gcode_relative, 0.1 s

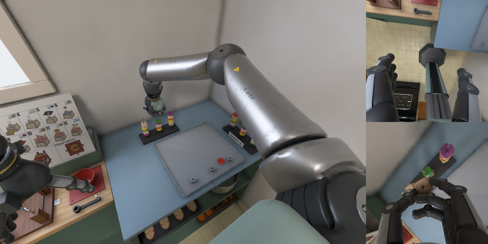R 757 -262 208, 35 -10 -93, -66 -73 -17, 0, tips 0 -27 146, 23 14 147, 0 -15 123, -23 -20 110. L 389 133 365, 0 0 -100, 0 -100 0, 126, tips 0 76 145, 23 -74 147, 0 -74 147, -23 -74 147. Base. Head -32 42. Camera 128 -44 730, 63 -39 -67, -53 -85 0

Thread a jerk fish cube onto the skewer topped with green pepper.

T1 G91 G1 X0.7 Y0.0 Z0.6 A0.1 B-0.3 C0.2 S0.3
